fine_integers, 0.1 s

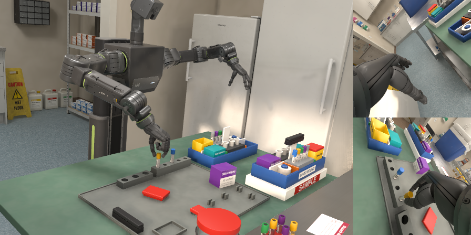R 547 -429 87, -1 0 -100, 86 52 -1, 8, tips 13 25 104, 13 55 105, 6 37 62, -8 34 55, -18 33 50. L 456 358 230, 0 0 -100, -100 0 0, 81, tips 13 10 103, 18 -89 104, 3 -90 105, -11 -90 102, -24 -88 86. Base. Camera 1240 -1399 552, -53 81 -27, 82 57 9
54655,-42904,8698,-15410,-27322,78,835,1275,2476,10434,1268,5471,10519,551,3671,6209,-826,3366,5531,-1806,3291,4998,45613,35802,22974,22203,-22199,-13,8060,1263,1038,10329,1773,-8906,10424,336,-8955,10524,-1054,-9012,10210,-2365,-8788,8574,0,0,0

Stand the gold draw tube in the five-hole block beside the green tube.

54669,-42955,8659,-15415,-27320,75,332,1275,2876,10434,1368,5071,10519,546,3678,6207,-827,3366,5541,-1791,3293,5005,45612,35804,22968,22199,-22193,3,8060,1263,1038,10329,1773,-8906,10424,336,-8955,10524,-1054,-9011,10210,-2365,-8788,8574,1,-3,2
